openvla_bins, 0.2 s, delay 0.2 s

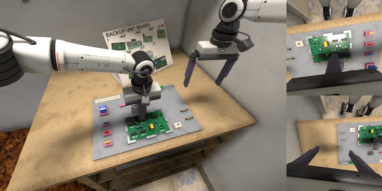R 248 -54 517, 0 69 72, -100 5 -5, 128. L -5 91 538, 0 70 72, -96 19 -19, 0. Base. Head -4 46. Camera 494, 0 -69 -72

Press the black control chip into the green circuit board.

128 128 128 128 128 128 255 121 115 117 128 128 128 80 128 128 128 128 128
